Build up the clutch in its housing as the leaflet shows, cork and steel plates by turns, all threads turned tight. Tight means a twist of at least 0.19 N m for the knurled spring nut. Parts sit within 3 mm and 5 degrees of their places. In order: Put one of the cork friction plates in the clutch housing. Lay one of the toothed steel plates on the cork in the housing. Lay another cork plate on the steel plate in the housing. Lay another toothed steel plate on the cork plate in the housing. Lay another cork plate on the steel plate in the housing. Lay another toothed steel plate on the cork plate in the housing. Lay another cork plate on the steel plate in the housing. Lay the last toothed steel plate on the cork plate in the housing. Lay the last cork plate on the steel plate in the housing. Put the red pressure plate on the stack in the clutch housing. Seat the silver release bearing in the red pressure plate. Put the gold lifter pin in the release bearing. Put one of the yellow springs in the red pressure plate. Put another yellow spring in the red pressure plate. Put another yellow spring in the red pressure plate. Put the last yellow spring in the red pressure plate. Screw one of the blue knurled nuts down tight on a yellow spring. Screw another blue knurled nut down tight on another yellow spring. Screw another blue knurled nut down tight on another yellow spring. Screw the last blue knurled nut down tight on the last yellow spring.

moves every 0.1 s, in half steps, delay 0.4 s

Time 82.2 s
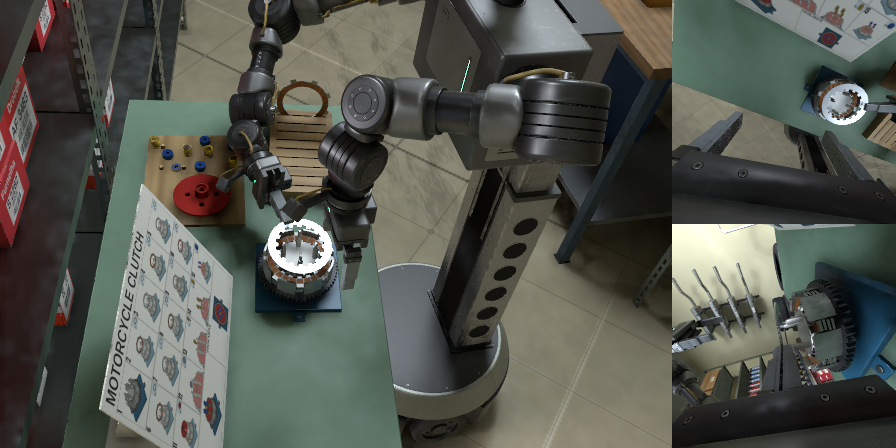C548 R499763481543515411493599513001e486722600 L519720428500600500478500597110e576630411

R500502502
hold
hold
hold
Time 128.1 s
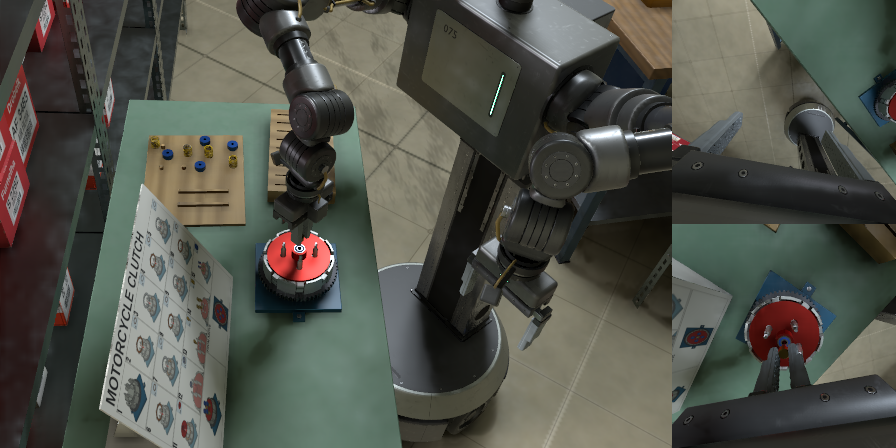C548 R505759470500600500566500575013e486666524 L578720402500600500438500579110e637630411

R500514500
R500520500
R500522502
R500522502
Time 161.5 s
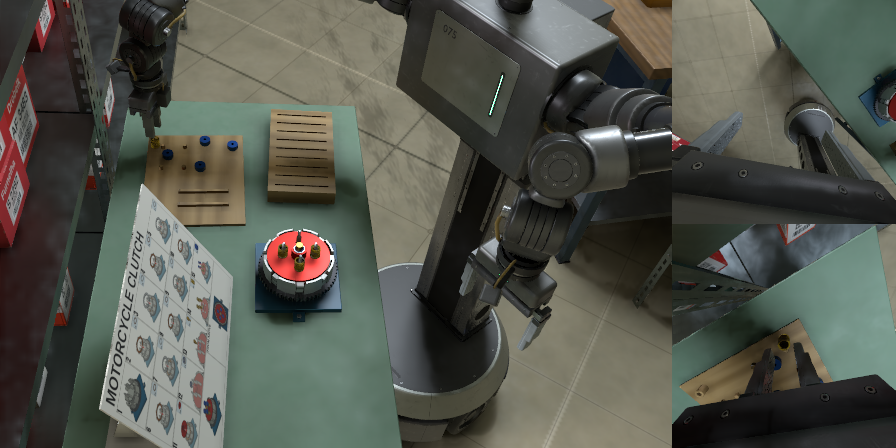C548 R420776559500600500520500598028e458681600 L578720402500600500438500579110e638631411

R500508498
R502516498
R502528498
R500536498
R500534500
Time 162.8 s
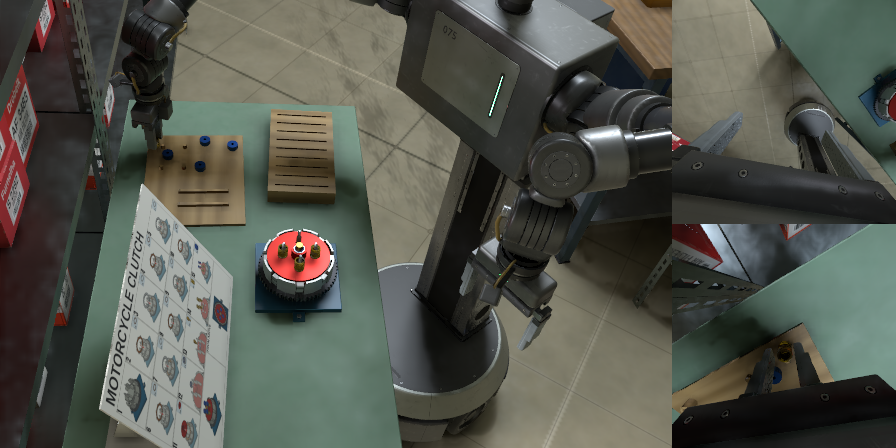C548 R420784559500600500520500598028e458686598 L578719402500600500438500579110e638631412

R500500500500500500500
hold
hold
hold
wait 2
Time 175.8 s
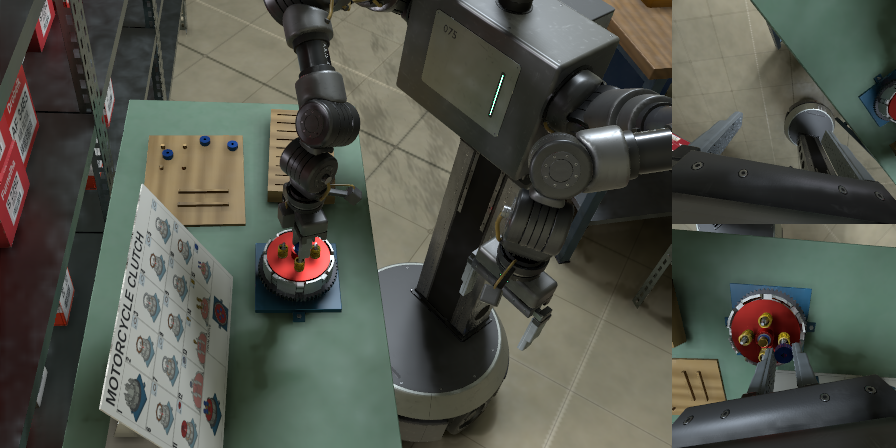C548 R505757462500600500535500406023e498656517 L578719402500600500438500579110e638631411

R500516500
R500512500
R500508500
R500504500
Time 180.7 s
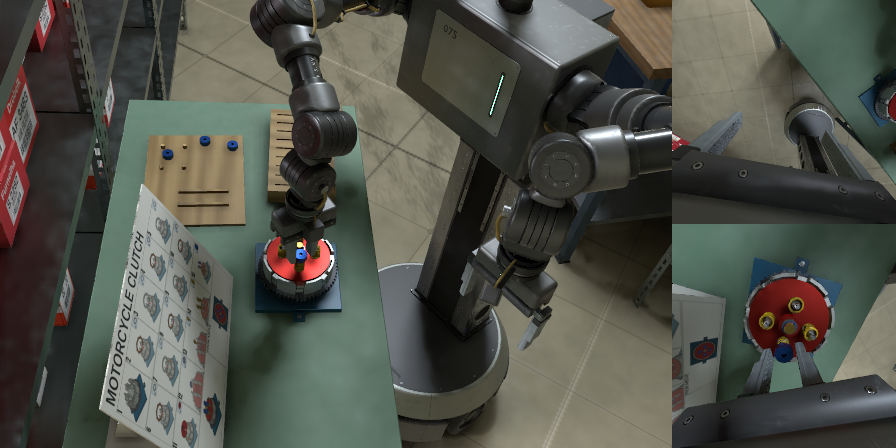C548 R505762462500600500579500561031e493667517 L578720402500600500438500579110e637631411

R498500500500378500500e498502500
R498500500500376500500e500500500
R500500500500374500500e500498502
R500500500500376500500e500500500
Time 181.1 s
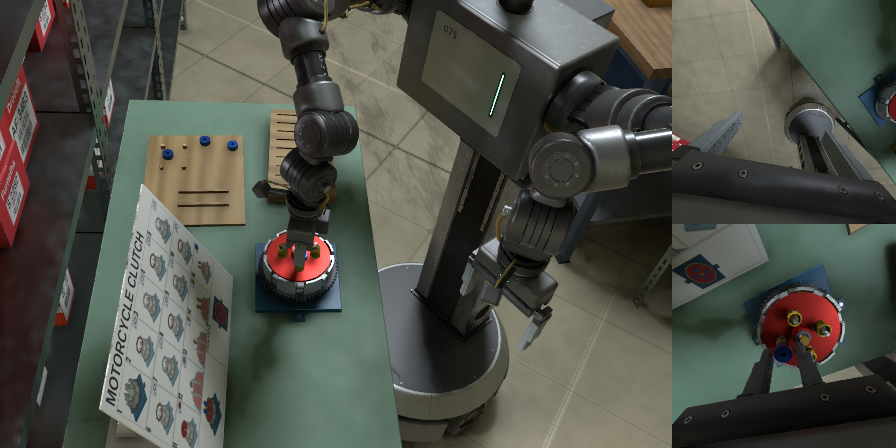C548 R506762462500600500502500600031e496662516 L578719402500600500438500579110e637631411

R500498500500376500500e496502502
R500500500500376498500e498500502
R500500500500376500500e502498500
R500500500500378500500e500498502
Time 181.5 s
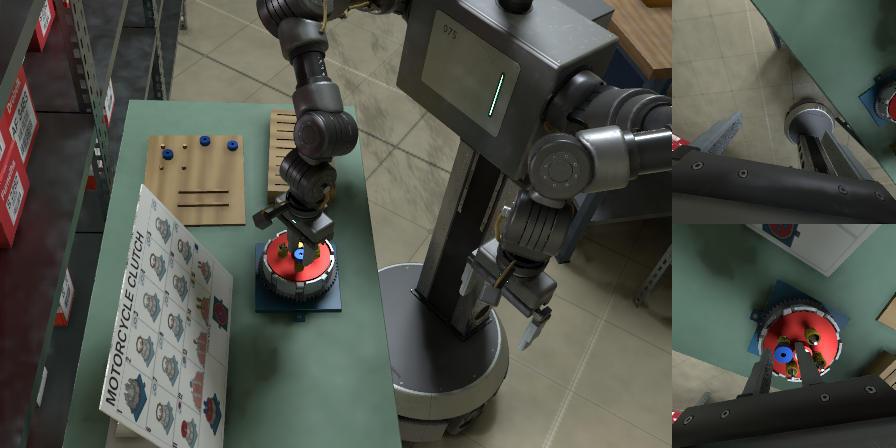C548 R505762462500600500424499565031e496662516 L578720402500600500438500579110e637631411

R502498500500376500500e498500502
R500500502500376500500e500498500
R500500502500376500500e500498500
R500500500500376500500e498502500
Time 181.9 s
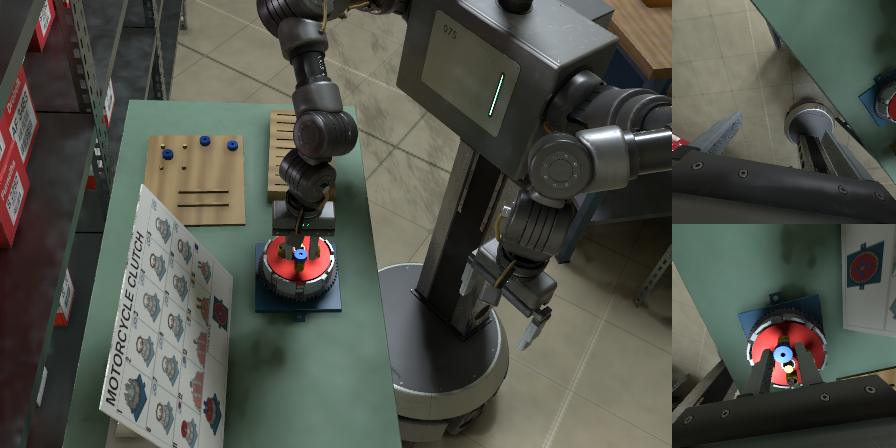C548 R505762462500600500401500483031e496662516 L578720402500600500438500579110e638631411

R500500500500376500500
R500500500500376500500
R500498500500384500500
R500498500500426500500
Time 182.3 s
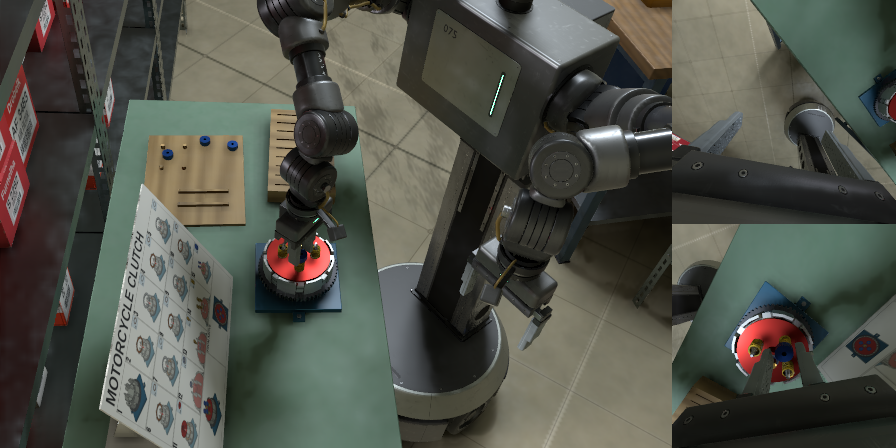C548 R505762462500600500451500413031e496662516 L578719402500600500438500579110e637630411

R500500502500472500500
hold
hold
hold
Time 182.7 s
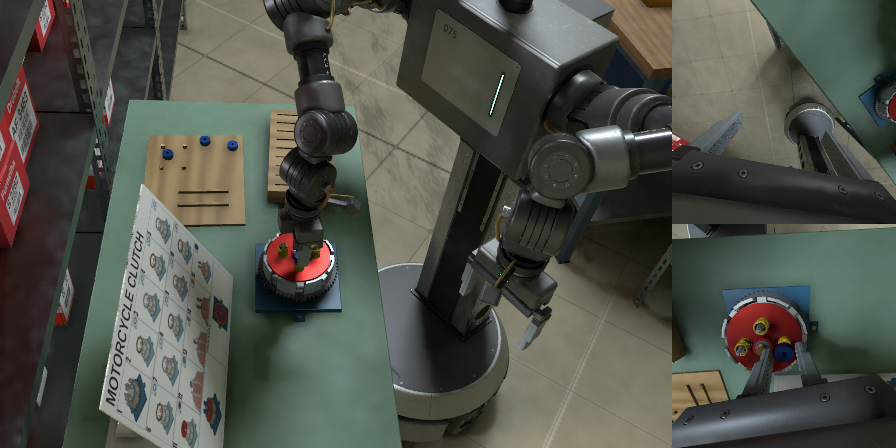C548 R505762462500600500532500405031e499658516 L578720402500600500438500579110e637630411

R500498500500550500479
R500498500502598500500
R500500500500620500500
R500502500500622500500
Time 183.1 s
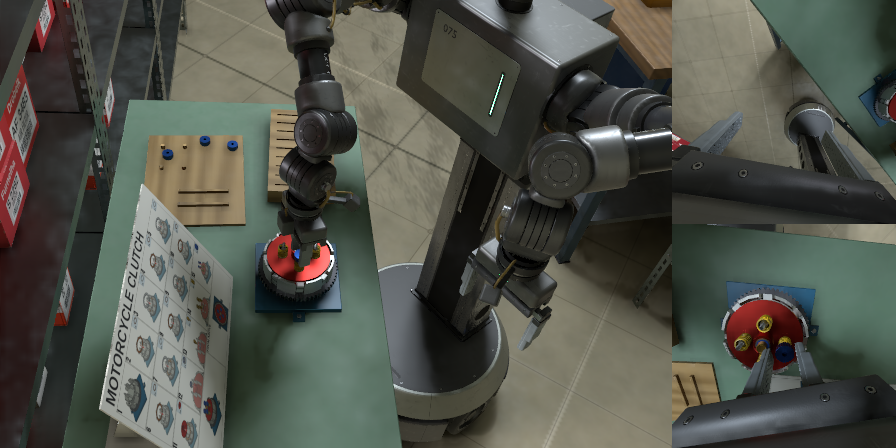C548 R505763462500600500536500407031e499658516 L578720402500600500438500579110e637630411

R498500500500624500500
R500500500500624500500
R498500500500622500500
R498500500500624500500
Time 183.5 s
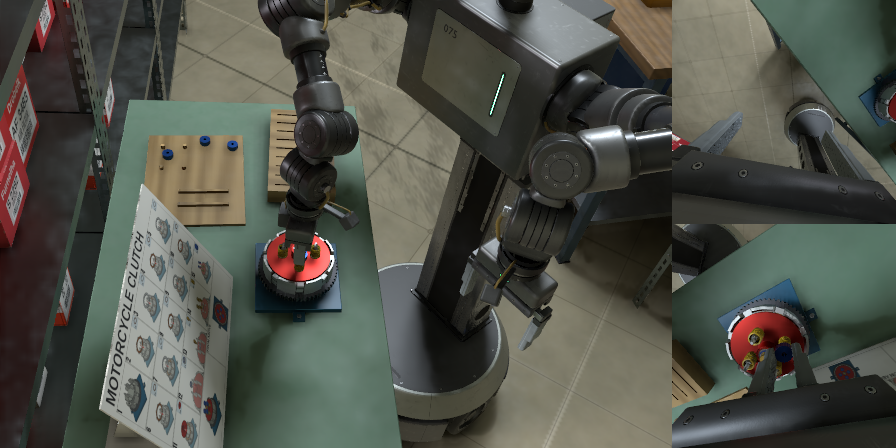C548 R506762462500600500472500404022e497661516 L578720402500600500438500579110e637630411

R498500500500624500500
R498500500500622500500e492520502
R498500500500624500500e496508502
R500500500500624502500e500496502
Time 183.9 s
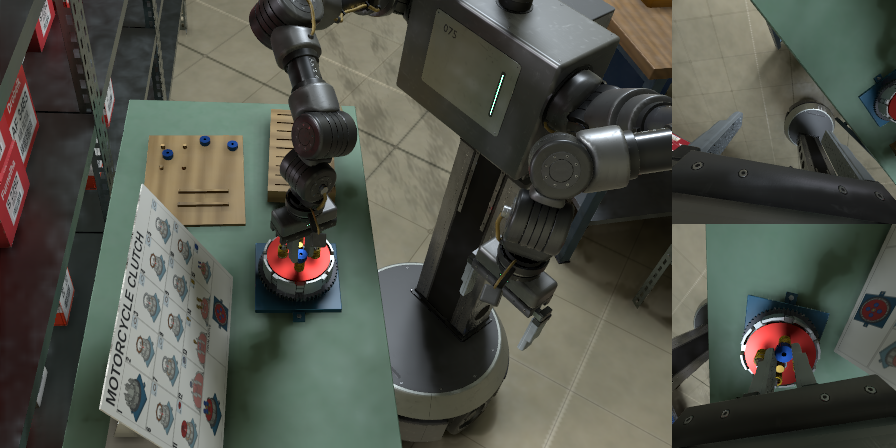C548 R506762462500600500408500461022e493668517 L578719402500600500438500579110e637630411

R500500500500624502500e502500498
R498500500500622500500e500500500
R498500500500622500500e502494500
R498500500500622500500e500500500
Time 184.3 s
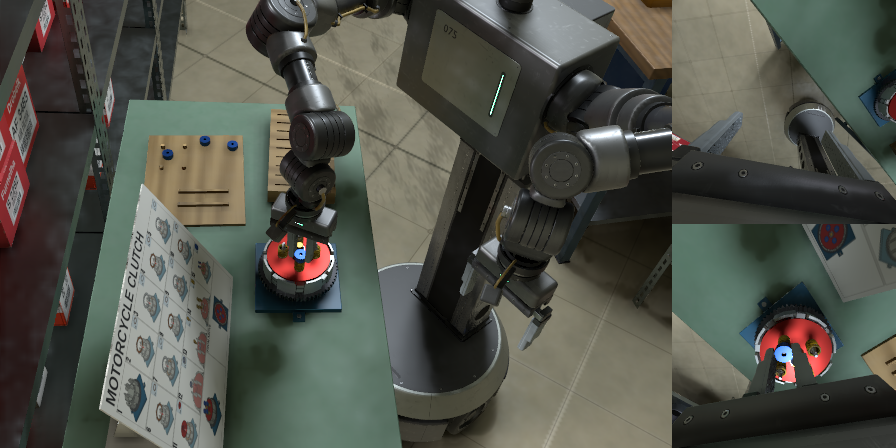C548 R506762462500600500411500546022e491672518 L578719402500600500438500579110e638630411

R498500500500624502500e500502500
R498500500500624500500e504498496
R498500500502624500500e502500498
R498500500502624500500e502500498
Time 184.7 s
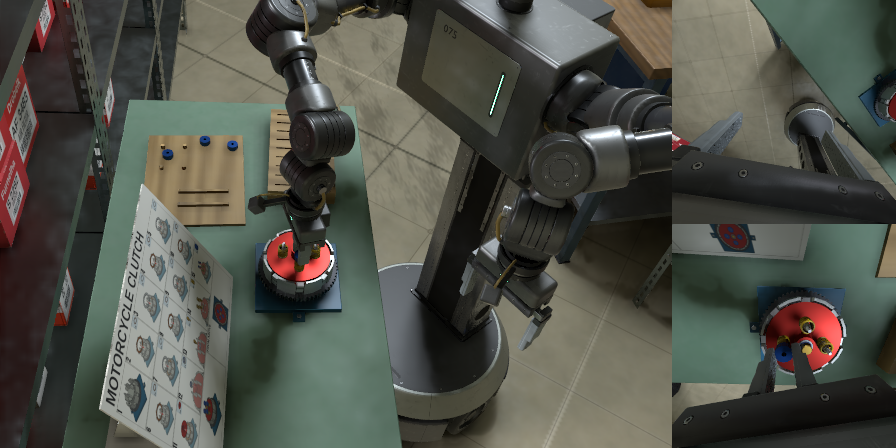C548 R506762462500600500479500598022e491672518 L578719402500600500438500579110e637631411

R498500500500624500500e502494500
R498500500500624500500
R498500500500624500500e502500498
R498500500500622500500e502498498
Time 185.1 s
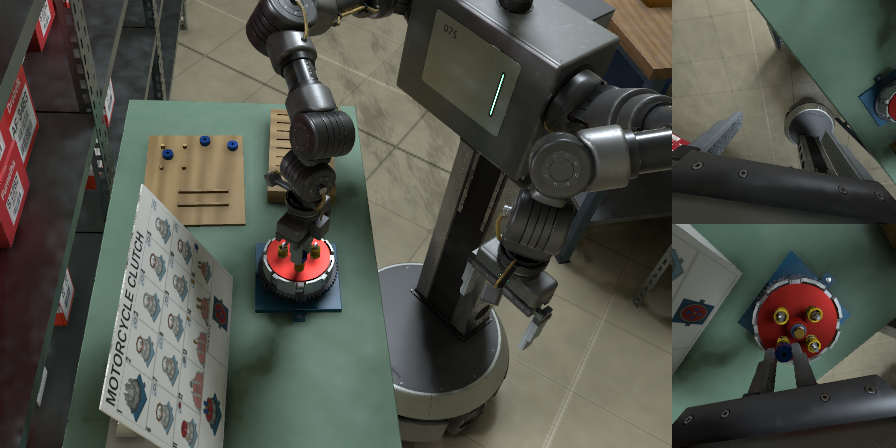C548 R506762462500600500562500578022e491672518 L578719402500600500438500579110e637630411

R498500500500622500500e502498498
R498500500500616500500
R498500500500574500500
R498500500500528500500
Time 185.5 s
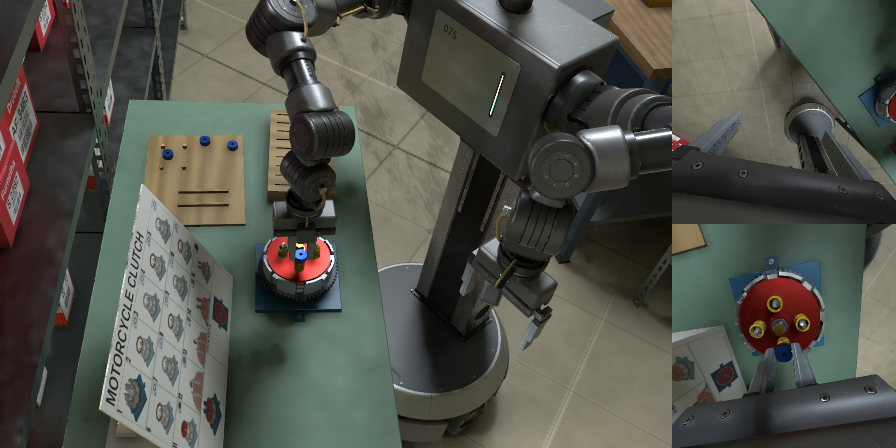C548 R506762462500600500600500501022e491672518 L578719402500600500438500579110e638631411

R498500500500506500500
hold
hold
R498500500500450500510
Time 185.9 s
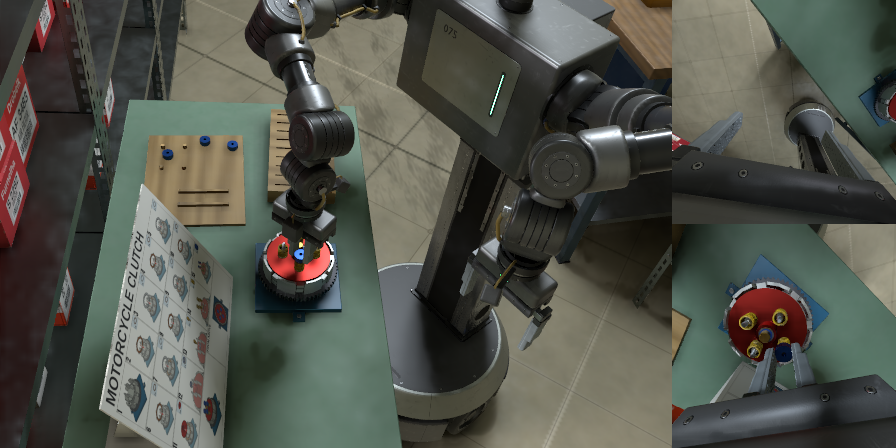C548 R506762462500600500580500440022e490674518 L578720402500600500438500579110e637630411

R498500500500400500509e510472498
R498500500500376500500
R500500500500372500500
R502500500500374500500e518464496
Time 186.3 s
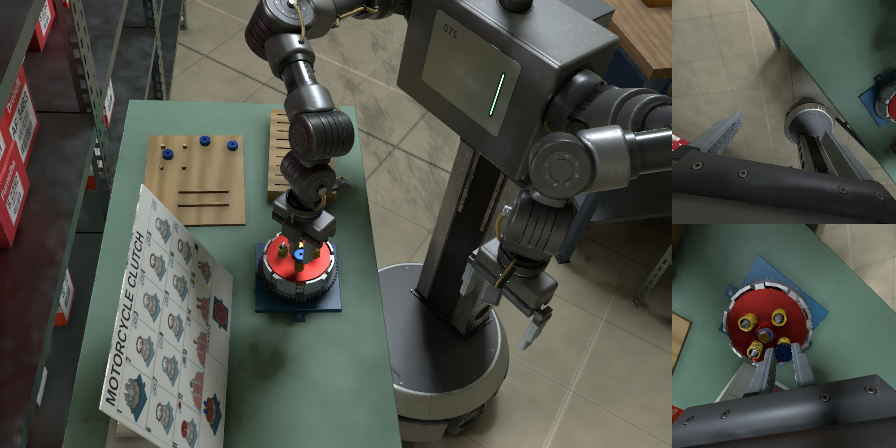C548 R506762462500600500581500441022e490674518 L578719402500600500438500579110e637630411

R502498502500378500500
R500498502500376500500
R500498502500376500500
R500500500500376500500e508488498
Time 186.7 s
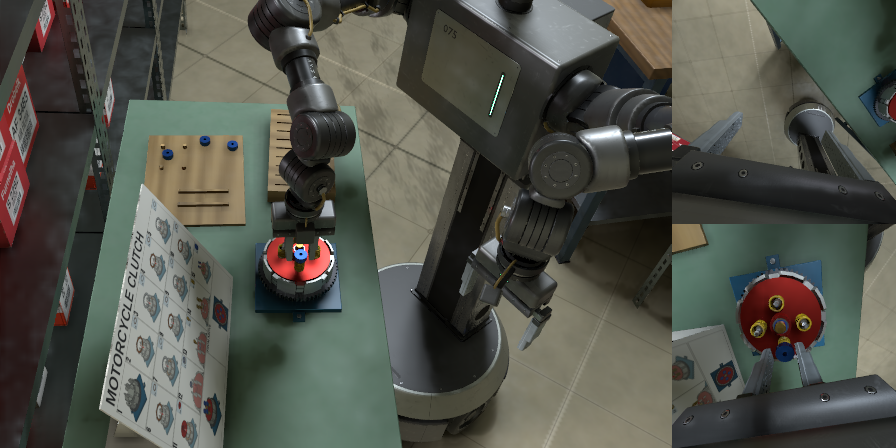C548 R505763462500600500594500534031e493667517 L578720402500600500438500579110e637631411

R500500500500376500500e502496500
R500502500500378500500e498504500
R500500500500378500500e500500500
R500500500500376500500e500500500
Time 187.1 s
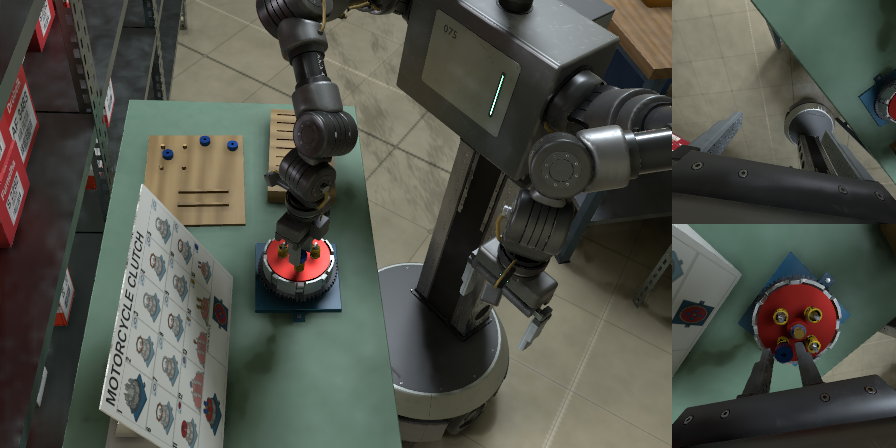C548 R505762462500600500544500590031e496662516 L578719402500600500438500579110e637631411

R500498500500374500500e498500502
R500500502500376500500e498500502
R500500500500378500500e500498502
R500500500500376500500e502496500
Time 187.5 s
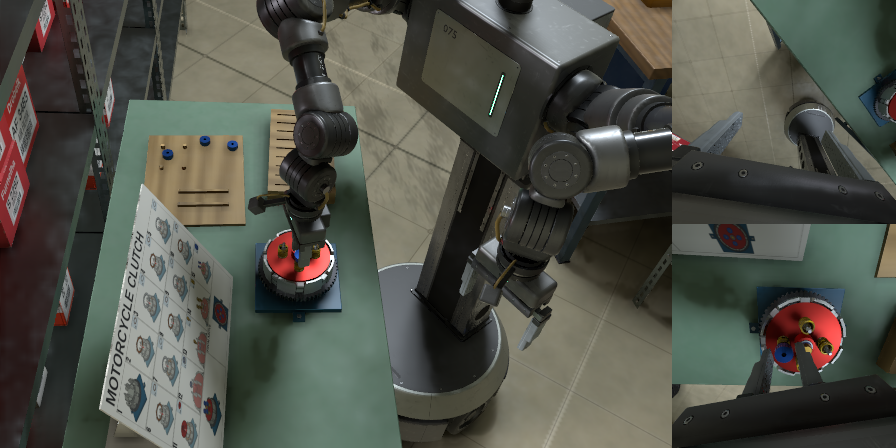C548 R505762462500600500458500591031e496662516 L578719402500600500438500579110e637630411

R500500500500376498500e500500500
R500500500500376498500e496502502
R500500500500376500500e498502502
R500498500500376500500e500500500
